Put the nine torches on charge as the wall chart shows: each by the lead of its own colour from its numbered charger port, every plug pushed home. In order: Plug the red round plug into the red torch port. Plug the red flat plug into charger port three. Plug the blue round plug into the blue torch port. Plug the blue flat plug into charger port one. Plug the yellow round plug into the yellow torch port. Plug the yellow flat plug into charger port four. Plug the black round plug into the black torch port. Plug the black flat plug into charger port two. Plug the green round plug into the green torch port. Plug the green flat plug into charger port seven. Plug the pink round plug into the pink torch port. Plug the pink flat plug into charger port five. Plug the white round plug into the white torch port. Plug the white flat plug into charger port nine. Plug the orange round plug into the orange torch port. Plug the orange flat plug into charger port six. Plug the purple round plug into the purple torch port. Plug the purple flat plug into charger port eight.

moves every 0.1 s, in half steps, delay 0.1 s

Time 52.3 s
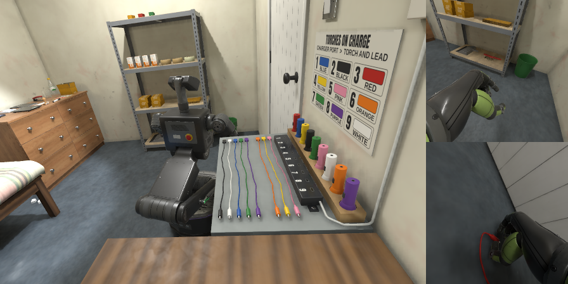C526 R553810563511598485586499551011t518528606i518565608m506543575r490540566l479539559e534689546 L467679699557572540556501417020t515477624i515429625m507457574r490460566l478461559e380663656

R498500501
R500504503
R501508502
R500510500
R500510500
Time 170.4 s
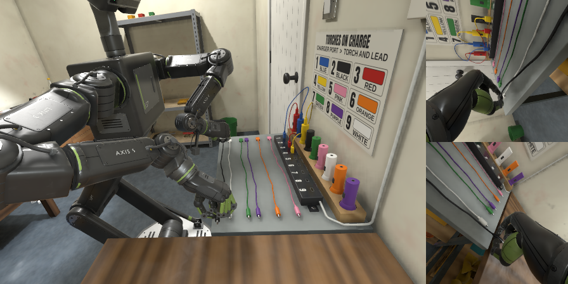C526 R490604351501597475600498497002t517534606i518557608m507544565r490542558l478541553e421530307 L499601457508571570400507505005t513468625i516440626m507456564r490458557l478459552e504525477

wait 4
L498500501
hold
hold
hold
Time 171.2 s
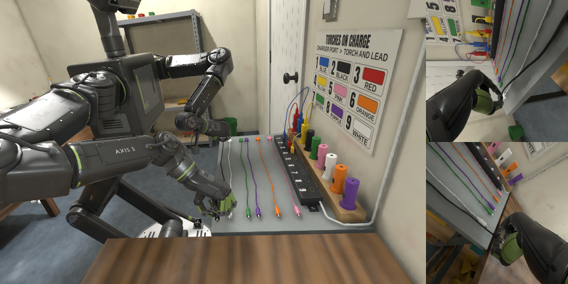C526 R490604351501597475600498497001t517534606i518557608m507544566r490542558l478541553e421530307 L499600457508571570400507505005t513467625i516440626m507456566r490458559l478459553e504525477

R498486504507502505500t501504498i501497499 L496488498t501490497i501510497
R499474508515502509500m500500499 L492476496t501489497i502510497m500500499r499500499e495478488
R506462516522504505500i501496498r500501499l500501499 L492466496496498498500l500499499e495466491
R513458525526508500500m500500498 L494462499493496498500i502511497m500500498r500499498e498466504
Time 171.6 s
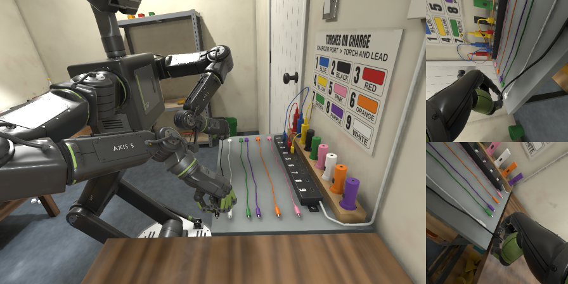C526 R491600352497598482600502496001t518535606i519557608m507544566r490542558l478541553e419530307 L498597456508571570400507505004t512467624i516440626m507456566r490458559l478459553e504523476

R528462537525514492500 L506468508489492496500e502476522
R541472544521518485500 L517478517485488494500e506488539
R549478547519520479500 L523486522482486491500e508492548
R552480548517522476500 L525488524482488491500e504486543
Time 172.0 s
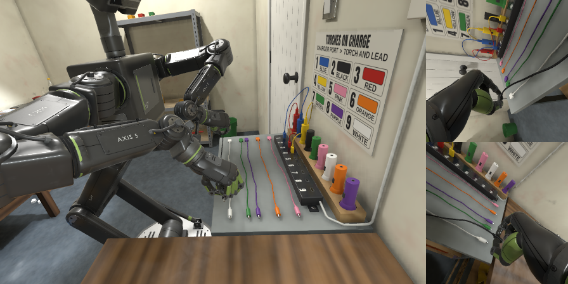C526 R498594361504600499599496485001t518535606i519557608m507544564r490543558l478542552e422529307 L500592458506577564401511497004t512467624i516440626m507456564r490457557l478459552e505518481

R548482546515522475500 L523488522481488492500
R544482544516520472500 L522488523482488494500
R544482544516520472500 L522488523484488493500
R547482547518520475500e566518518 L523488525482486491500
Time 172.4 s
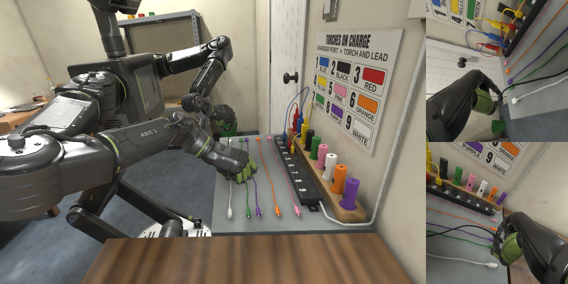C526 R509590370523597509593480468001t518535606i519557608m507544564r490543558l478542552e434533309 L505590462505584553402514487004t512467624i516440626m507456564r490457557l478459552e505515491

R551482549522520477500e567520522 L525490524481486492500
R552482548522518477500 L525490524481486492500
R551482549523518478500 L523488525480486491500
R551482549525518480500 L523488525480486491500
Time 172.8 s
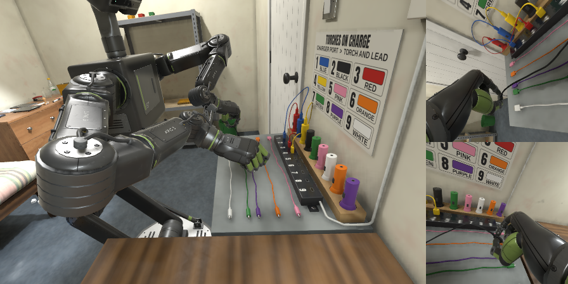C526 R521586380542589519583471452001t518535606i519557608m507544564r490543558l478542552e448538313 L511588466505591541405517474004t512467624i516440626m507456564r490457557l478459552e505513502

R551482549525518480500 L523488525481488492500
R551484549523516481500 L523490525481488492500
R553482549525516480500 L524490527480486491500
R553482549525518480500e553530549 L524490527480486491500
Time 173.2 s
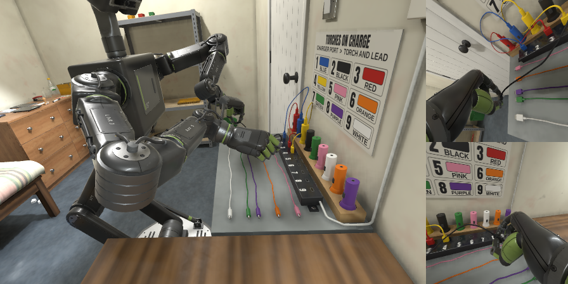C526 R534583391557578528571470436001t518535606i519557607m507544564r490543558l478542552e461545321 L517586471507596528409518463004t512467624i516440626m507456564r490457557l478459552e503512514

R551484549525518480500e552528553 L523490525482486491500t503489498i501510497l501500499
R551484549523516481500e547528554 L523490525482486491500
R551484549523516481500e544532560 L523488525480486491500
R552482551525518480500e542532564 L522488523480486491500
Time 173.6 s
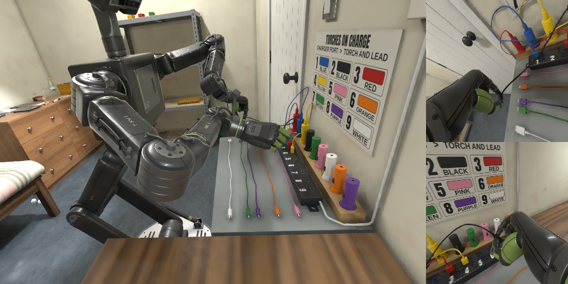C526 R546579401571563532558474423001t518535606i519557607m507544564r490543558l478542552e472552332 L522584475511598515415517451004t513467625i516440626m507456564r490457557l479459552e500512524

R552482551525518480500e540530568 L523490525481486492500
R552484551525516480500t500505498i500495498m500501499r500500499l501500499e531540573 L525490524481486492500
R552484551525516480500t500504498i500496498e521554579 L523490522480486491500
R551486549525516480500i501495498e511562586 L522490523480486491500
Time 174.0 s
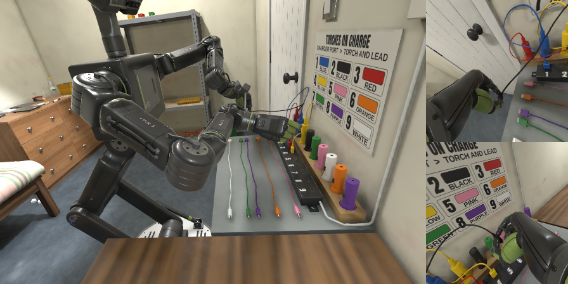C526 R559575412583545532544481412001t518535606i518557608m507545564r490542557l478542552e480559346 L528582480515599501421513440004t513467625i516440626m507456564r490457557l479459551e495513534

R551490546523516481500t501505497e505560591 L522490523481488492500
R552494545522516482500t501506497i501494497r500501499e502552597 L522490523481488492500
R551504541520516483500t501507497i501493496e499540594 L523490522482486491500
R546514534519514485500t501508497i502492496 L523490522482486491500
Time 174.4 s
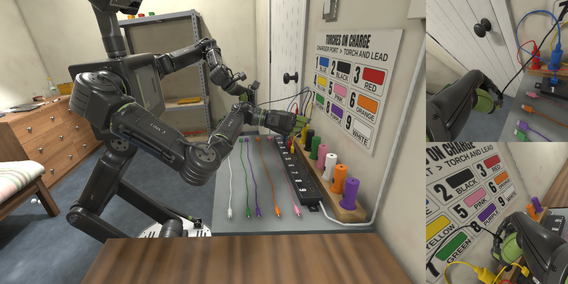C526 R571573422592528528531492405001t518535606i518557608m507545563r490543556l478542551e482571366 L534581484521597489428508431004t513467625i516440626m507456564r490457557l479459551e490514542

R535520523514510489500t501509496i502491495 L522490521481486492500
R524520514509506492500 L521490519481488492500
R511514504t501509496 L514492514486490493500
R502508499t501506497i501493496m500500499 L508494509491494495500
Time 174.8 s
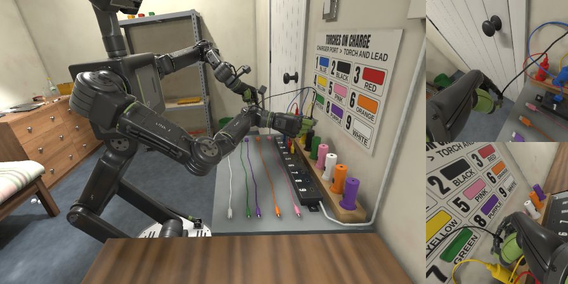C526 R579577427595519523524499403000t518535606i519557608m507545563r490543556l478542551e483574379 L539579488528593478435501424004t513467625i516440626m507456564r490457557l479459551e486516549

R497504497t500504499i500496498
hold
Rm500500501
hold
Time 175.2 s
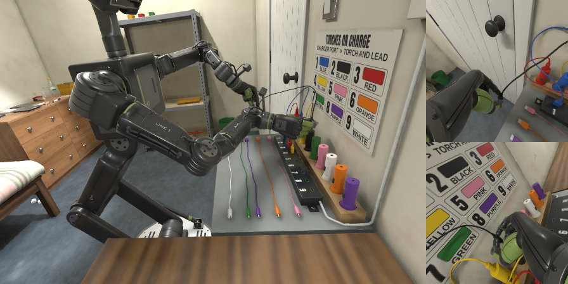C526 R579578426595519523524499403001t517535607i519557608m507545562r490543556l478542551e483575380 L540579489530592476437500422004t513467625i516440626m507456564r490457557l479459551e484517550

hold
hold
R497496497 L499496496
R498496494 L498496494
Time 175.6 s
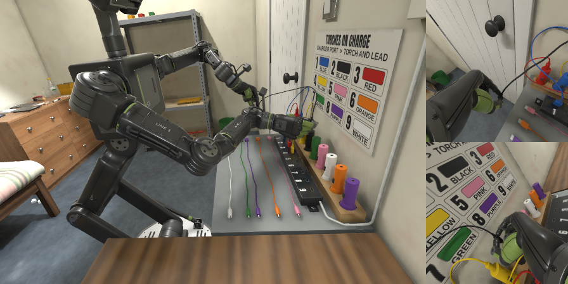C526 R579578427595519523524499403001t517535607i518557608m507545563r490543556l478542551e483575380 L540579489530592476437500423004t513467625i516440626m507456564r490457557l479459551e484517550

hold
hold
hold
R496504501500500497500
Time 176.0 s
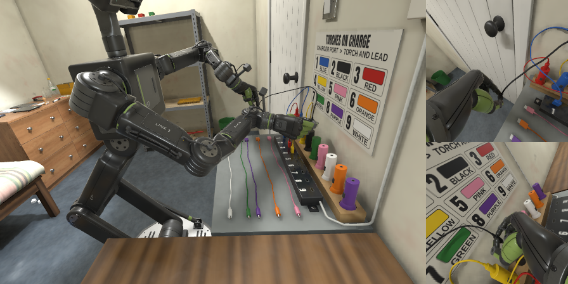C526 R579578426595519523524499403001t517535607i518557608m507545563r490543556l478542551e482575379 L540579489530592476437500423004t513467625i516440626m507456564r490457557l479459551e484517550

R494510502502500496500
R496510501
R497506500
R499504498497500500500
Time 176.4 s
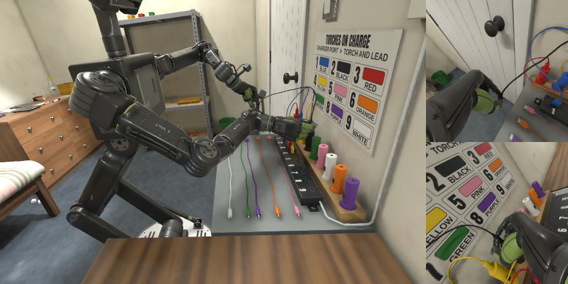C526 R578580426596517524524499403001t517535607i518557608m507545563r490543556l478542551e482576380 L540579489530592476437500423004t513467625i516440626m507456564r490457557l479459551e484517550

R499504498496500498500
R497506497493500498500
R497508497493500498500
R497506497494500499500t501505498i501494497 Lt501489496
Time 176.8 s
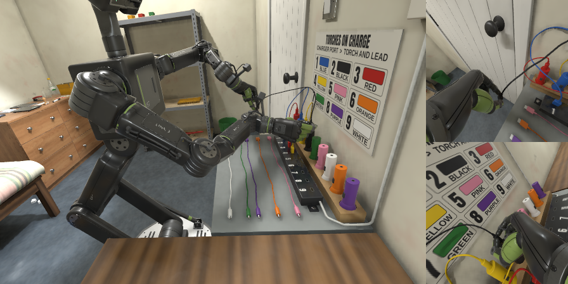C526 R578581427596517523524495403001t518535607i518557608m507545563r490543556l478542551e482576380 L540579489530592476437500423004t513467625i516440626m507456564r490457557l479459551e484517550

Rt500506497i501493496
Rt500507497m500500499
Rt501508496i502492495
Rt501511494i503489493
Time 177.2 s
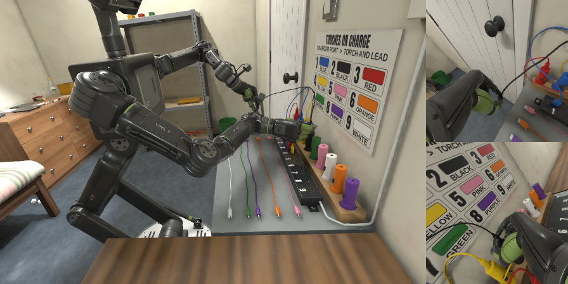C526 R578581427596517523524493403001t518535606i518557608m507545563r490543556l478542551e482576380 L540579489530592476437500423004t512467624i516440626m507456564r490457557l479459551e484517550

R499504496497500503500t502517490i504484489m500500501
R499504496494500505500t501519489i501483489
R499508496488500502500
R498516494484500500500i502482488m500500499
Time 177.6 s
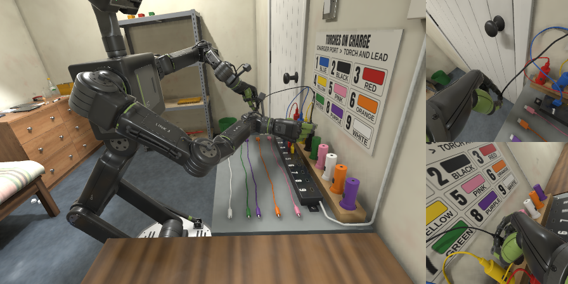C526 R578581427595519522525491404000t518536606i519557608m507545564r490543556l478542551e482576380 L540579489530592476437500423004t512467624i516440626m507456564r490457557l479459551e484517550

R496522495486502499500
R496526493489502499500
R496528493490500500500
R496526493491500502500e500500497
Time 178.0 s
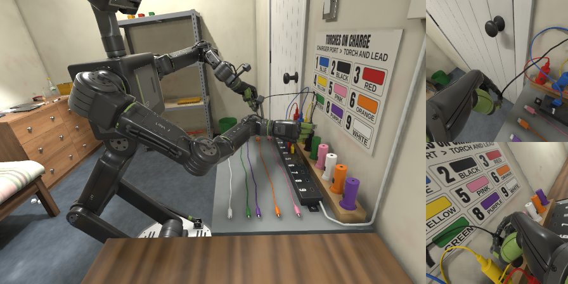C526 R578582427596519520524480405000t520537606i520557608m507545562r490543556l478542551e482576381 L540578489530592476437500423004t512467624i516440626m507456564r490457557l479459551e484517550

R498516491503502503500
R499508493514502507500 L500498497
R498506494512500505500 Lt503489497
hold
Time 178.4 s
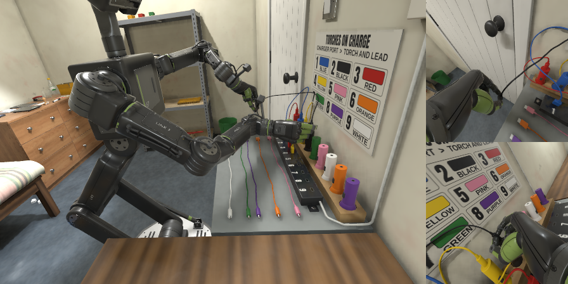C526 R579582427596520521524484404000t521537606i519557608m507545562r490543556l478542551e482575381 L540579489530592476437500423004t512467624i516440626m507456564r490457557l479459551e485517550

hold
hold
R496506495516500497500
R496506495529500494500
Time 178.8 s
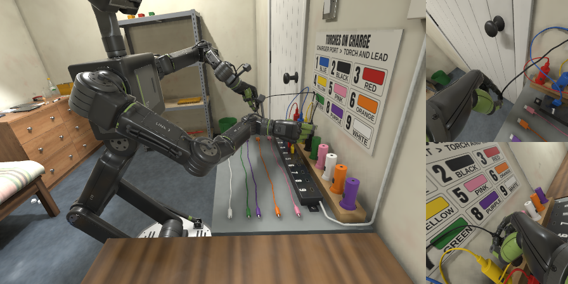C526 R578582426596520522525486404000t521537606i519557608m507545562r490543556l478542551e482575380 L540578489530592476437500423004t512467624i516440626m507456564r490457557l479459551e485517550

R496506498531500493500e474534516
R496508498522500492500e463544525
R495512497508500494500t500518488i503481487e472532520
R496516495495502497500e485514510
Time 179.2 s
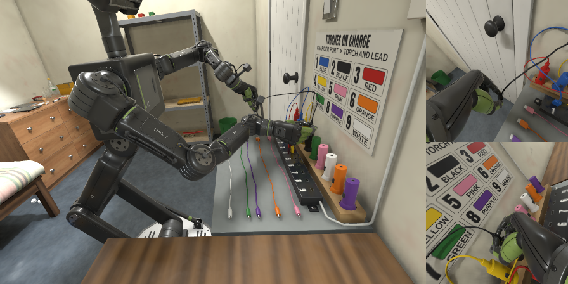C526 R578582427596510525525502403000t520537606i519557608m507545562r490543556l478542551e478581383 L540578489530592476437500423004t512467624i516440626m507456564r490457557l479459551e484517550

R496520495490502498500e492508506
R496524495489500499500e493508504
R496524495492500499500
R496518495494502499500
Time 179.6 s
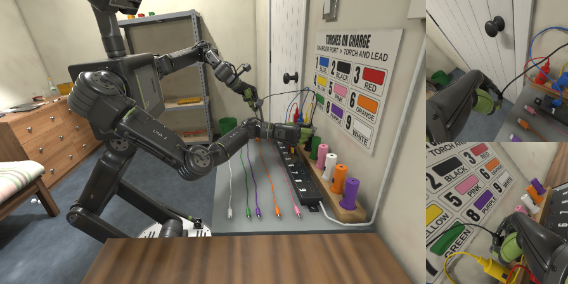C526 R578584427597509524524495403000t521537606i519557608m507545562r490543556l479541551e476583384 L540578489530592476437500423004t512467624i516440626m507456564r490457557l479459551e484517550

R495508494504500502500
R495500497514500504500
R496500495513500503500
hold
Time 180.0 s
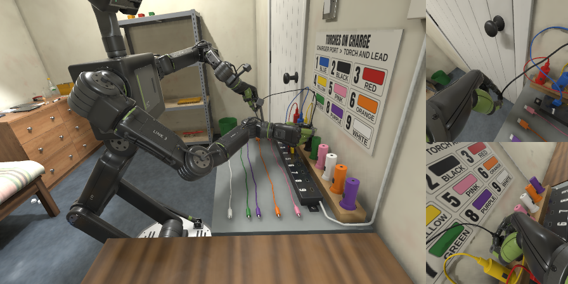C526 R578583427597510524524500403000t520537606i519557609m507545562r490543556l479542551e476583385 L540579489530592476437500423004t512467624i516440626m507456564r490457557l479459551e484517550

hold
hold
R497500497t500516490i503483489m500500501
Rt499507495i501492494m500499505r500498504l500500502
R495498497501500502500t498496499i499504498m500498510r500496506l500499503
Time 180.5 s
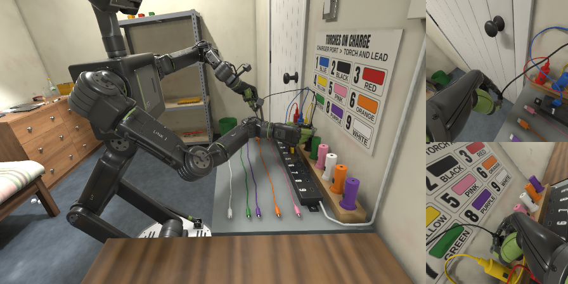C526 R578583426597509524524500403000t520537606i519557609m507545563r490543556l479542551e476583385 L540578489530592476437500423004t512467624i516440626m507456564r490457557l479459551e484517550

R492496496500500503500t498492501i499508499m500500508r500498505l501498507 L497498497500498500500
R482492494496502511500t498491503i499509500r500500503l500498506 L499498493
R471482490492502519500t499494501i499506501m500500502r500500502l500499506 L500500487499496498500
R460478483489498522500t500498499i500501500m500500502r500500502 L500502482497494497500e516496482
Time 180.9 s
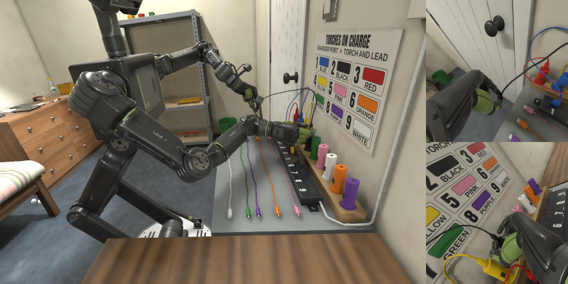C526 R576583426596516523524500403011t518529608i518565608m507544572r490540562l479539558e475584384 L540579488530592476438500422004t512467624i516440626m507456564r490457557l479459551e485517549

R454478476484494521500t500501499m500499502r500500502l500500501 L502502475496492495500
R451484465480486517500r500500502e487502433 L506502472496492495500
R452490457477478513500r500500502 L504504471496490495500
R452492454476476509500 L504502471496490495500
